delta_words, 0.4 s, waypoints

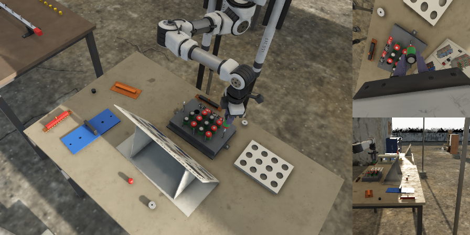R 230 851 615, -1 100 -1, 9 -1 -100, 25. Base. Camera 1839, 3 81 58, 100 -3 0

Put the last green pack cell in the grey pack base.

R left 85 down 31 away 114 tipaway 0 close 25 B500500500
